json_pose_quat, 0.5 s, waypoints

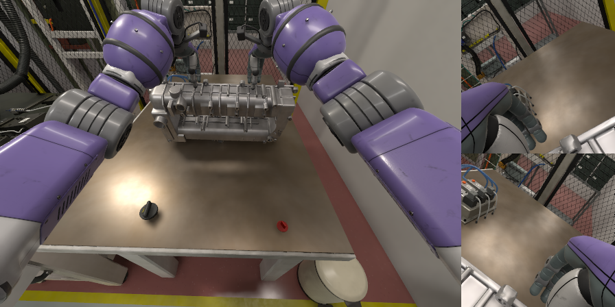R 709 -44 1181, 5 4 -100, 99 11 6, 30, tips 16 23 125, 21 67 125, 4 68 125, -13 67 121. L 703 156 1184, 6 -5 -100, -100 -6 -6, 28, tips 14 -24 124, 21 -67 126, 4 -67 126, -12 -67 121. Base. Head 3 45. Camera 126 4 1395, 71 4 -70, 5 -100 0
{"right": {"position": [0.709, -0.044, 1.181], "rotation": [0.005, 0.668, 0.744, 0.035], "gripper": 0.030, "thumb": [0.016, 0.023, 0.125], "index": [0.021, 0.067, 0.125], "middle": [0.004, 0.068, 0.125], "ring": [-0.013, 0.067, 0.121]}, "left": {"position": [0.703, 0.156, 1.184], "rotation": [0.001, -0.727, 0.685, -0.039], "gripper": 0.028, "thumb": [0.014, -0.024, 0.124], "index": [0.021, -0.067, 0.126], "middle": [0.004, -0.067, 0.126], "ring": [-0.012, -0.067, 0.121]}, "base": [0.000, 0.000, 0.000], "head": [0.050, 0.780]}

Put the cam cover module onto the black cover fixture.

{"right": {"position": [0.733, -0.043, 1.173], "rotation": [0.042, 0.668, 0.740, 0.066], "gripper": 0.019, "thumb": [0.014, 0.028, 0.124], "middle": [0.004, 0.067, 0.125], "ring": [-0.013, 0.068, 0.121]}, "left": {"position": [0.727, 0.160, 1.175], "rotation": [0.037, -0.726, 0.682, -0.076], "gripper": 0.018, "thumb": [0.016, -0.029, 0.124], "ring": [-0.012, -0.068, 0.121]}}
